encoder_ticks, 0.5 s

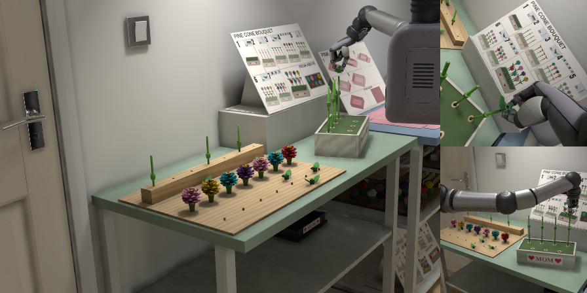R joints 144 94 55 48 -80 -76 -45, 360 -659 1011, -1 0 -100, 100 -2 -1, 1, tips 13 29 104, 13 48 106, 5 38 53, -8 36 46. Torso joints 768. Base. Camera -15 1337 1311, 37 -89 -27, -93 -38 -5
3690,3117,2678,2599,1134,1184,1533,1,13,29,104,13,48,106,5,38,53,-8,36,46,768,0,0,2048

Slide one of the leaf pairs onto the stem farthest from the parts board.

3672,3102,2628,2536,1251,1207,1475,0,14,37,101,14,39,102,5,37,53,-8,36,46,768,0,0,2048
